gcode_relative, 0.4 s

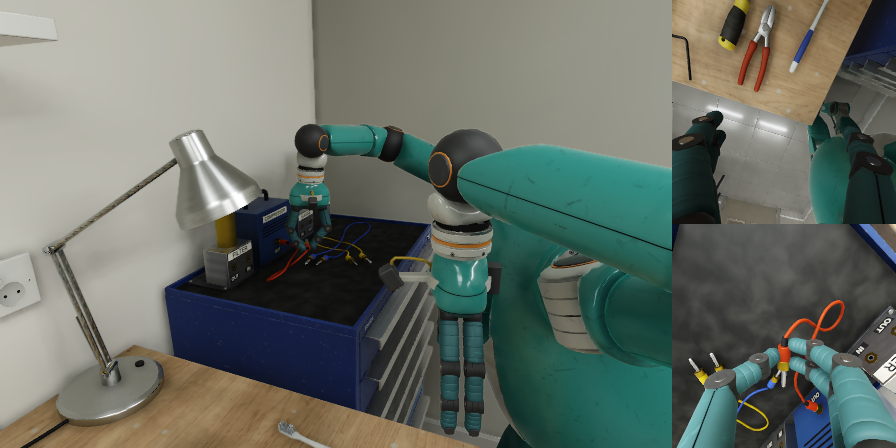R 497 -174 88, 8 -2 -100, 94 32 7, 8, tips 0 -12 145, 12 13 146, -12 12 146. L 236 301 113, 0 0 -100, 0 -100 0, 126, tips 0 75 145, 12 -74 147, -12 -74 147. Base. Camera 309 720 418, 13 -95 -30, -99 -13 -2

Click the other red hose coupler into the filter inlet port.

T1 G91 G1 X23.8 Y28.9 Z-14.3 A0.7 B-2.1 C36.8 S0.0
